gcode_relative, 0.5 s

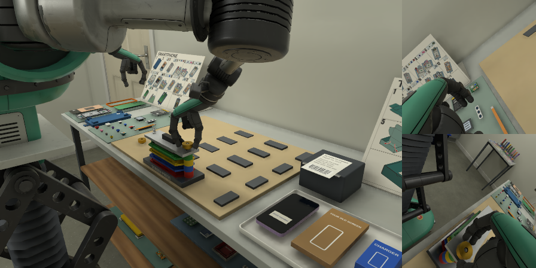R 353 -113 128, 2 1 -100, -35 94 0, 32, tips 15 23 124, 24 70 125, 6 70 126, -10 41 61, -21 39 55. L 455 356 210, -1 -1 -100, -100 1 1, 50, tips 15 -14 124, 23 -79 125, 6 -79 125, -10 -41 66, -22 -39 60. Base. Camera -77 -699 437, 59 72 -37, 77 -64 -3

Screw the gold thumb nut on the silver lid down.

T1 G91 G1 X-22.9 Y-4.4 Z-0.6 A0.0 B0.0 C0.0 S32.0
T1 M100 (ring) 0.1 -0.3 2.6
T1 M100 (little) -0.4 0.2 2.6
T2 G91 G1 X0.3 Y0.3 Z-0.1 A0.0 B0.0 C0.0 S49.9
